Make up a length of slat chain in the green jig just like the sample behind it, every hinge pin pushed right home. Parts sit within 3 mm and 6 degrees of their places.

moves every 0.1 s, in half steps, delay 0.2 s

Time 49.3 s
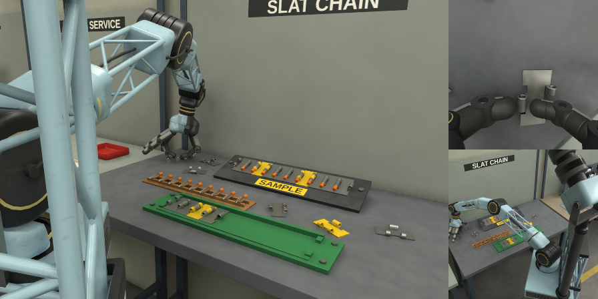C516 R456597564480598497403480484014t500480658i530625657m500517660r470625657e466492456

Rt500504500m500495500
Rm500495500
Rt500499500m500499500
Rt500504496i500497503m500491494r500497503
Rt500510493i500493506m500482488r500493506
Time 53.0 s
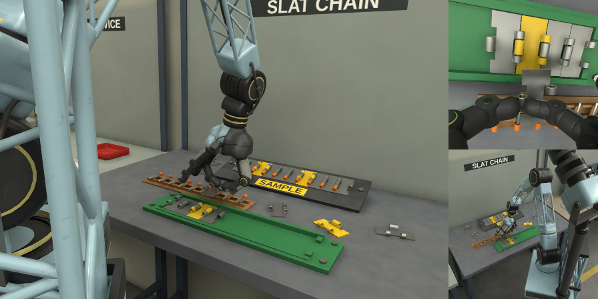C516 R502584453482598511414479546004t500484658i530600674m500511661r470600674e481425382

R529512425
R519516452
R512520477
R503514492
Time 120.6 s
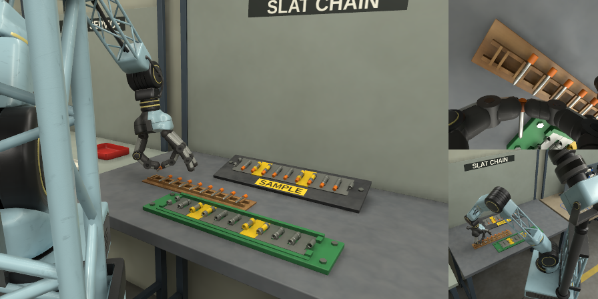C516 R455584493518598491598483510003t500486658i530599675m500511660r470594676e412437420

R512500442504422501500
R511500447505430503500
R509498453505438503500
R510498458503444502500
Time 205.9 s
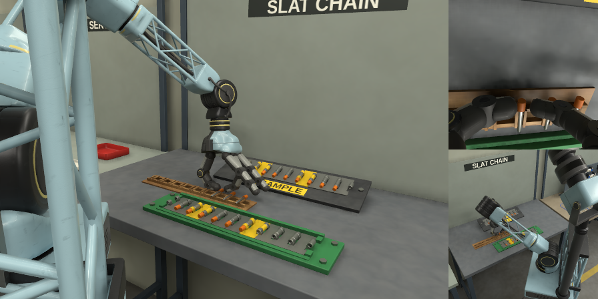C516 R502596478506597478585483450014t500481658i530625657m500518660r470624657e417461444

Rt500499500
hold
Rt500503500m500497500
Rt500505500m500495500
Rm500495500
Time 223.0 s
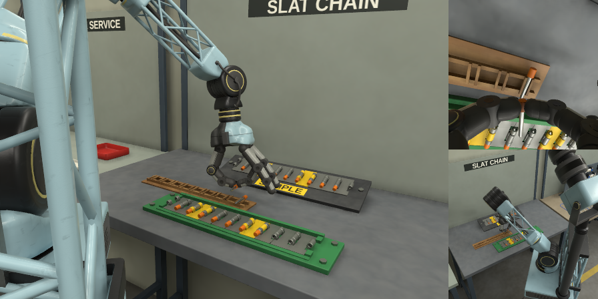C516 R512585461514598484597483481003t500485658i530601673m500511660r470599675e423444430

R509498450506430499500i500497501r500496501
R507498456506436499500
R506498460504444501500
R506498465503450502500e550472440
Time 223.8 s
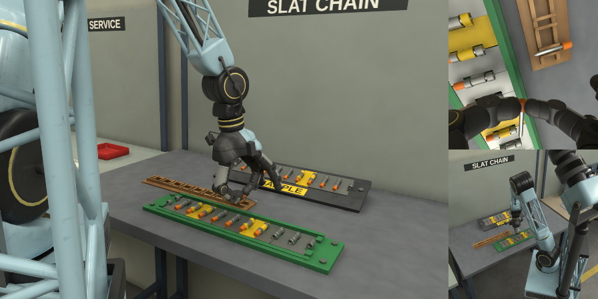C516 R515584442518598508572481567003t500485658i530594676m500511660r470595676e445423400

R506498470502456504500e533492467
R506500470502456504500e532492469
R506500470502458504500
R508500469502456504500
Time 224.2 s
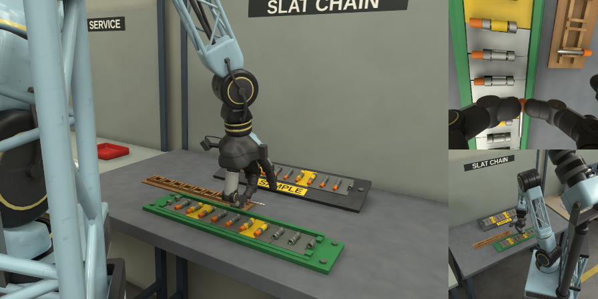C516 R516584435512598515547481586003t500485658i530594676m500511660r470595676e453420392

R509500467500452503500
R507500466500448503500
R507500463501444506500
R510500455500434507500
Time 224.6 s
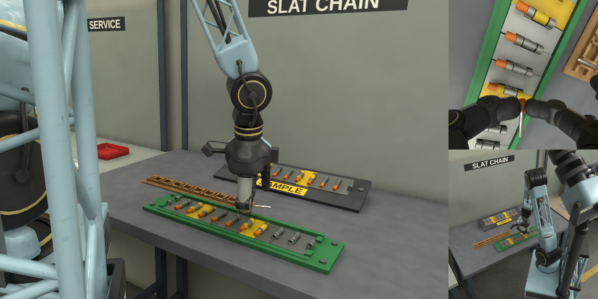C516 R517584429504598519516481597003t500485658i530594676m500511660r470595676e461419384

R512502449500424507500
R513502448498420506500
R512502445498420506500
R512506442495420507500
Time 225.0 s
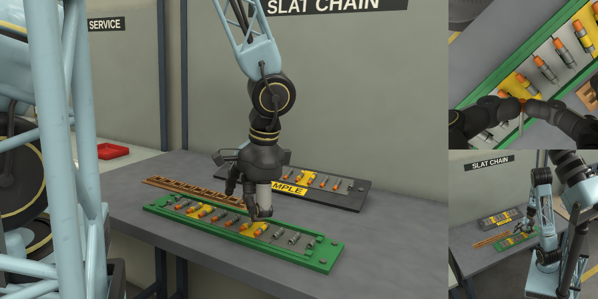C516 R519584420491598518470480593003t500485658i530594676m500511660r470595676e469419379

R511514437495428507500
R512528438495448504500
R511536447497468500500
R505536469
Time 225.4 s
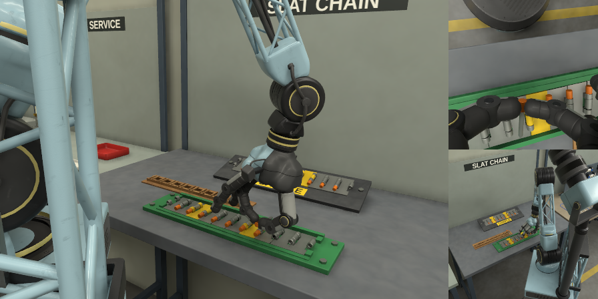C516 R521586407479597507425479562003t500485658i530594676m500511660r470595676e477422377

R500528490498496499500
R498516499
hold
hold
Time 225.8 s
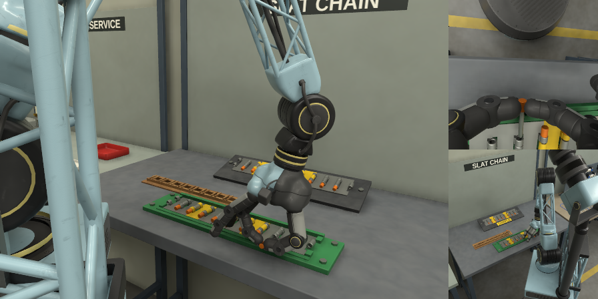C516 R523593400478597503416479551003t500485658i530594676m500511660r470595676e484425378

hold
R503502502507502497500
R505504503512504494500
R505502503509504494500
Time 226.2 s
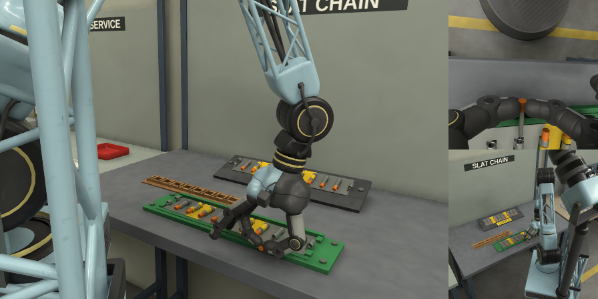C516 R523593400478597502416480551003t500485658i530594676m500511660r470595676e484425378

R504500508505502496500
hold
hold
hold
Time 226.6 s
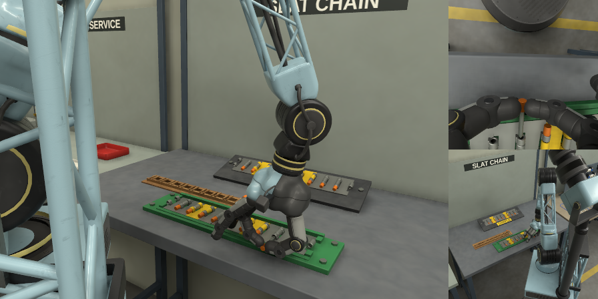C516 R524594401481598509417480551003t500485658i530594676m500511660r470595676e485425375

R499500502
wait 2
R502498504
R506498509e499502512
R510500514
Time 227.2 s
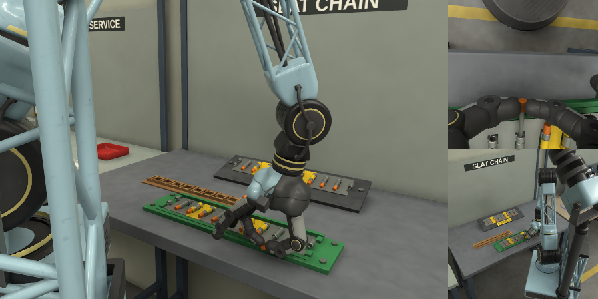C516 R524594401481598509417479552003t500485658i530594676m500511660r470595676e485425375

R510500520
R514500522
R514500522
R510500520
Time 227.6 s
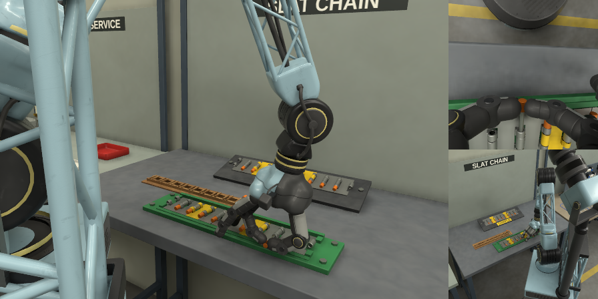C516 R526594404481598509417479552003t500485658i530594676m500511660r470595676e485425378

R510498514
hold
R503498502
hold
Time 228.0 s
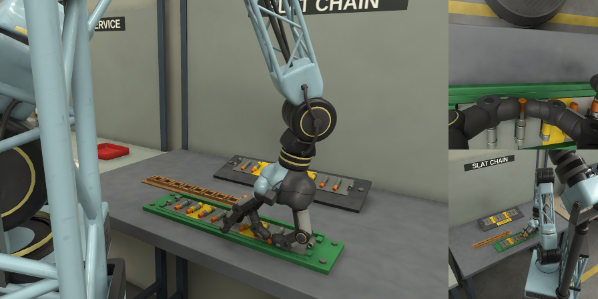C516 R528594408481598509417479552003t500485658i530594676m500511660r470595676e486427380

hold
R500500500t500514491m500479487
Rt500506496m500490495
Rt500499500m500499500
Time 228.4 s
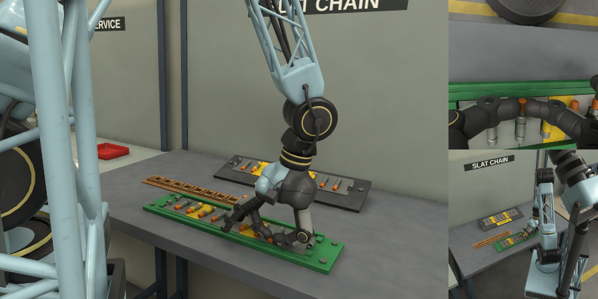C516 R528594409481598509417479552003t500485658i530594676m500511660r470595676e486427380

Rm500501500
Rt500499500
Rt500499500m500502500
Rt500497500i500506497m500503500r500505498
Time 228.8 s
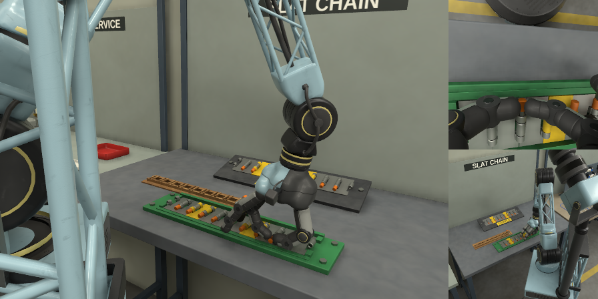C516 R529594409481598509417479552003t500485658i530594676m500511660r470595676e486427380

Ri500516491m500504500r500515492
Rt500497500i500517491r500522488
Ri500516490r500520488
Ri500514491r500515489
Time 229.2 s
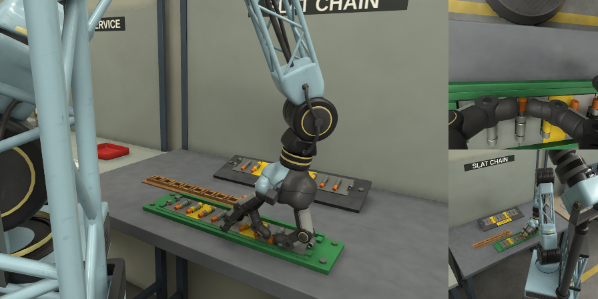C516 R529594409481598509417479552008t500483658i530599674m500514660r470599674e486427380

R498500499i500512491m500501500r500508493
Ri500510493
R493500493i500506495r500503497
R487500484
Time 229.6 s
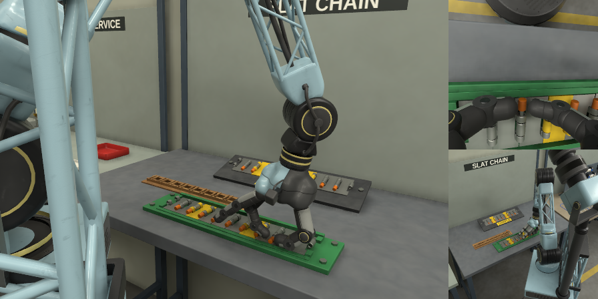C516 R528594409481598509417479552011t500481658i530619662m500516660r470619662e486427380

R478500482
R475498490r500507494
R476500500
R481498509
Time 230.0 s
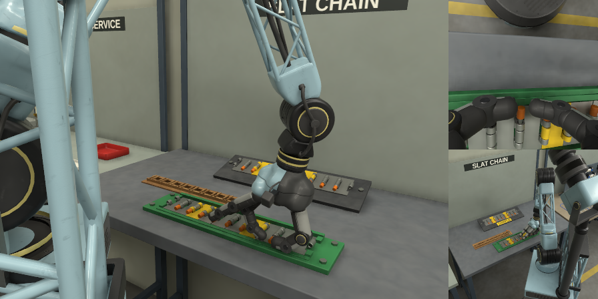C516 R526594406482598509417480552012t500481658i530624657m500517660r470617663e485426378

R490500515
R500500517
R507500515
R509500511
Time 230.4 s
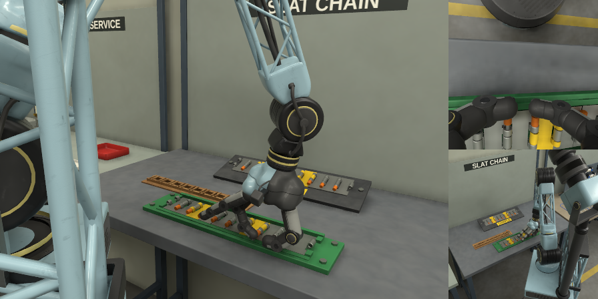C516 R522594407482598509417480551012t500481658i530624657m500517660r470624657e483425378

R506500509
hold
hold
R500496497m500501500
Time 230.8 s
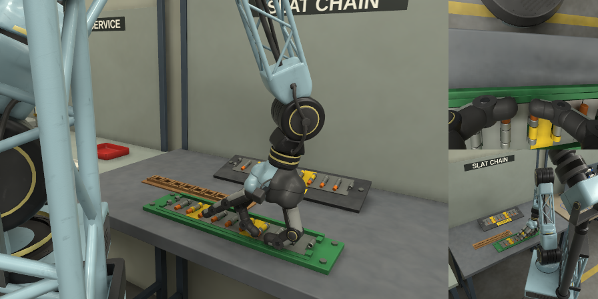C516 R523594410481598509417479552012t500481658i530624657m500517660r470625657e484425380

R498490496t500499501
R497478498
R496466509t500499500
R495460541499500502500
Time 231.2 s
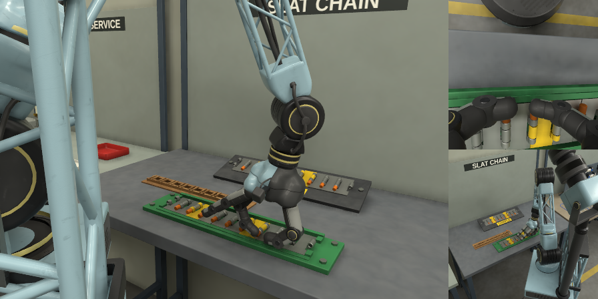C516 R523593409482598509417480552013t500481658i530624657m500517660r470625657e483425379

R495464575496500502500
R493478603492500501500
R490490621490500503500
R488496627490500503500e493530579
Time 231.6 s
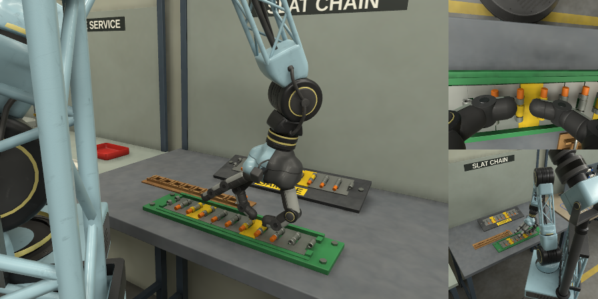C516 R522585417481598508417480552014t500480658i530624657m500517660r470625657e477423380

R491500626490500503500
R489502625489500502500
R490506621490500503500
R492512605494500501500
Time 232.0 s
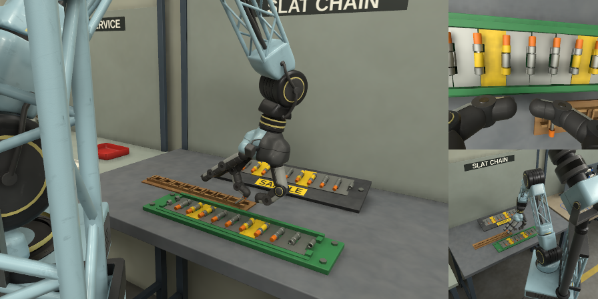C516 R520584443479598500417482553014t500480658i530624657m500517660r470625657e475428395

R495520580
R496524547
R498526520
R499516504
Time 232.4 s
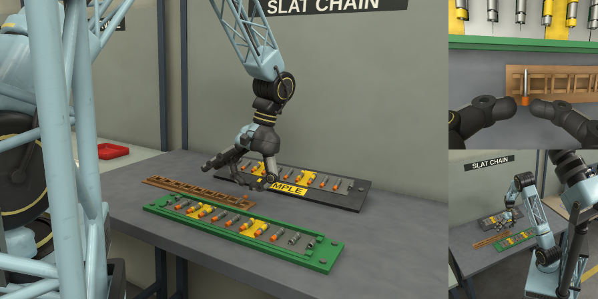C516 R518587465478597495418485554014t500480658i530624657m500517660r470625657e476437410

hold
R500500500500500500500
R500500500
hold
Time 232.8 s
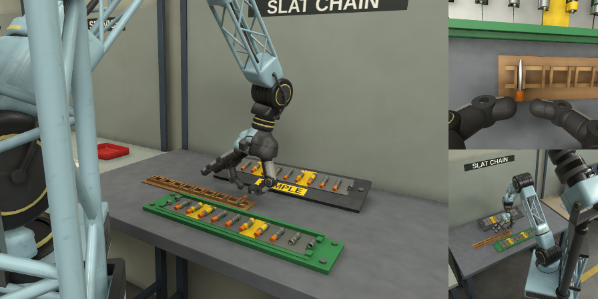C516 R518590468478598495418484554014t500480658i530624657m500517660r470625657e477439412

hold
hold
R500512500
R498526499
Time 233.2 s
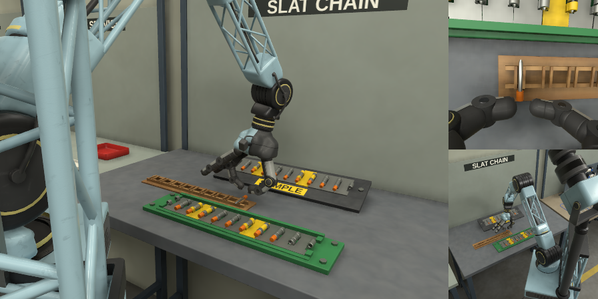C516 R518590468478598495418484554014t500480658i530624657m500517660r470625657e477439412

R498530499
R500524500
R500512500
hold
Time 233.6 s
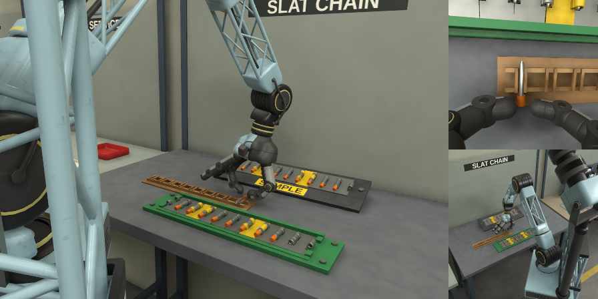C516 R517594468478597495418484554014t500480658i530624657m500517660r470625657e479441414

hold
hold
Rt500504500m500496500
Rt500505500m500495500
Rt500505500m500495500
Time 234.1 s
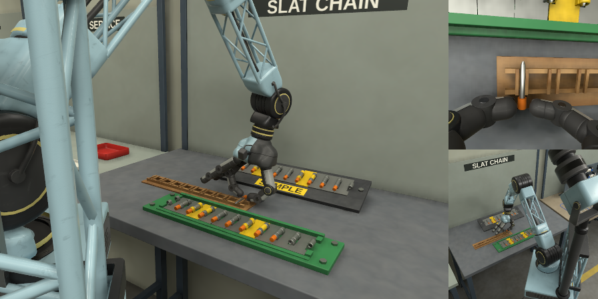C516 R517596468478598495418484554014t500480658i530624657m500517660r470625657e479442415

Rt500504500m500494500
Rt500499500m500499499
Rt500504497i500497502m500490494r500498502
Rt500510493i500494505m500482488r500494505
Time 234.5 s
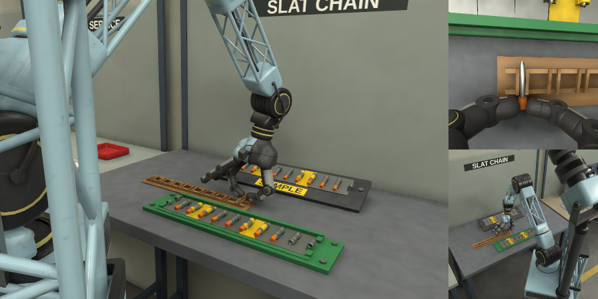C516 R517596468478598495418484554005t500484658i530624657m500513661r470625657e479442415

Rt500511493i500493506m500482489r500491507
Rt500512493i500492506m500482489r500491507
Rt500513492i500492506m500481489r500492506
Ri500492506m500481488r500492505
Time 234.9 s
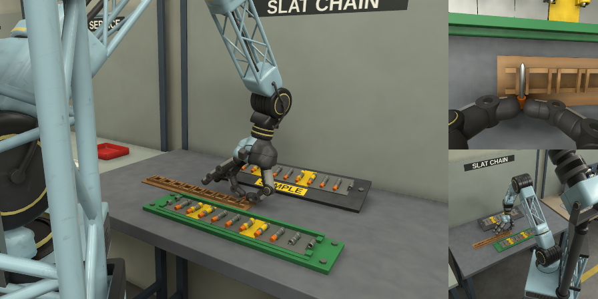C516 R517596468478598495418484554003t500484658i530619662m500510659r470618663e479442415

Rt500514491i500492505m500480488r500492505
Ri500492505m500480487r500492505
R500490500t500515490i500493504m500479486r500492505
R501472498i500492504m500478486r500492505
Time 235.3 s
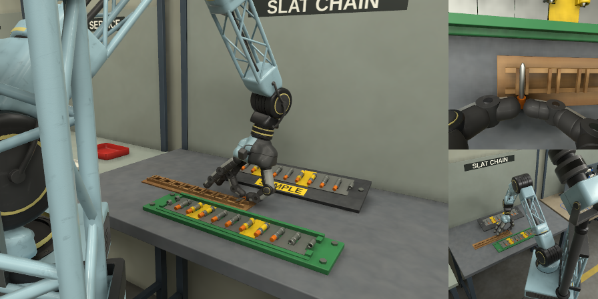C516 R517596468478598495418484554003t500484658i530609669m500510660r470608669e479442415

R503458485500506500500t500516489i500493504m500478485r500493504
R507452463503518500500i500493503m500477484e478464462
R508458444503538500500i500494503r500496502e478458452
R510470434504560498500e479456446
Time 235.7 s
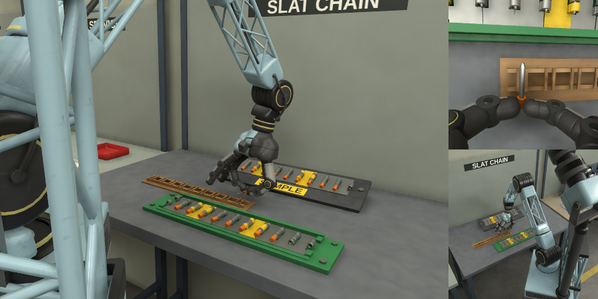C516 R518590466478598496419484557003t500484659i530600674m500510660r470600674e478439412

R510484434504574498500
R511492437505580496500
R507496441503580495500i500499500m500477485r500498501
R506498443502580494500
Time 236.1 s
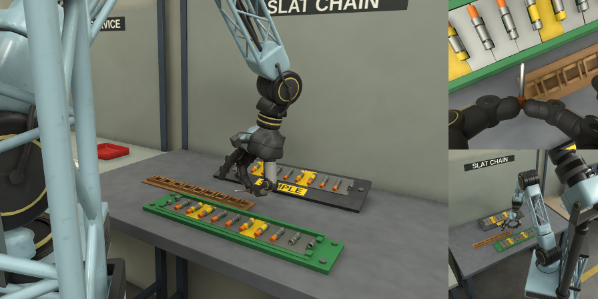C516 R520584453481598509453483586003t500484659i530595676m500510660r470597675e473430401

R507500446501578496500
R507500446499578494500
R507498446500580493500
R506500447499580492500
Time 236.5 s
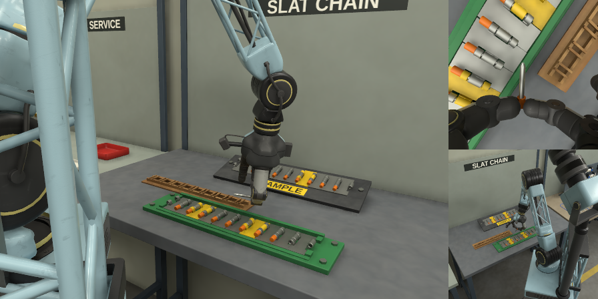C516 R522584441493598518509482598003t500484659i530594676m500510660r470596676e468424393

R506500447497578493500e453490504
R506500450496574495500e451496517
R506500453496572495500
R507500456495568497500
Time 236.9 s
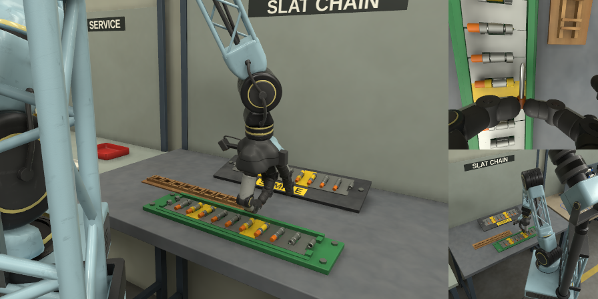C516 R524584429509598517561481577003t500484659i530594676m500510660r470596676e460421390

R507502459493566495500
R507502459492566497500
R506500457492566497500
R509500457492568497500e443536577
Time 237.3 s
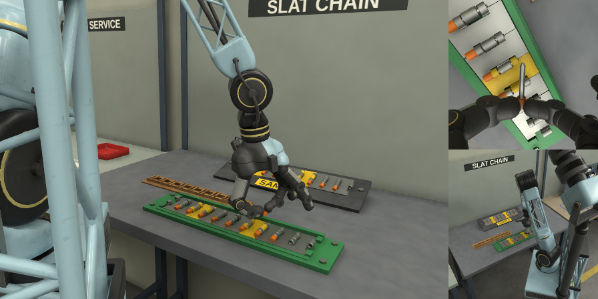C516 R526584419518598507591481538003t500484659i530594676m500510660r470596676e450421396

R510502455492574497500e444550593
R512506449491578499500e456562599
R514508439492578501500e475570597
R515518434494568501500
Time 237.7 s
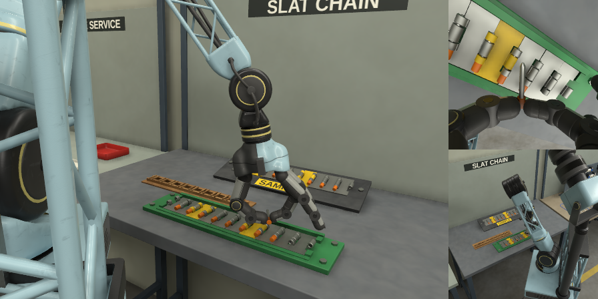C516 R528584409519598493597480487003t500484659i530594676m500510660r470596676e440428410

R512530438494546501500
R510536451496524499500
R505536476497508500500
R499526494500502500500
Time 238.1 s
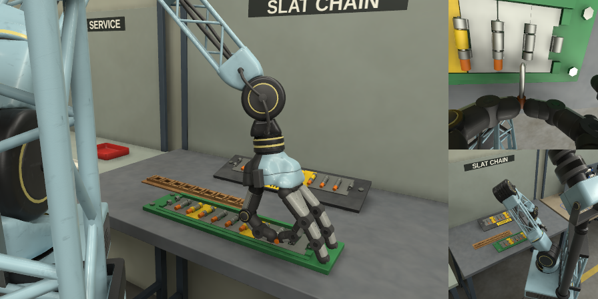C516 R531589396513598482583479448003t500484659i530594676m500510660r470596676e440440426

hold
hold
hold
hold
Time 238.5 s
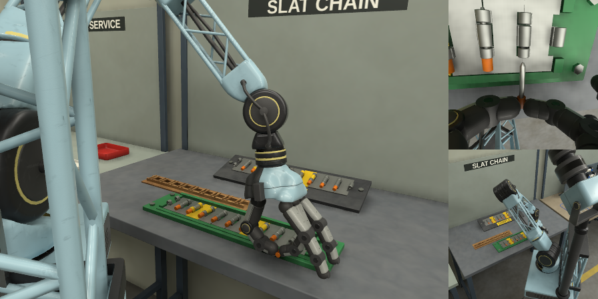C516 R531593394513597482582479447003t500484659i530594676m500510660r470596676e445443428

R504502501
R508506503
R507506507
R506502509500498500500
hold
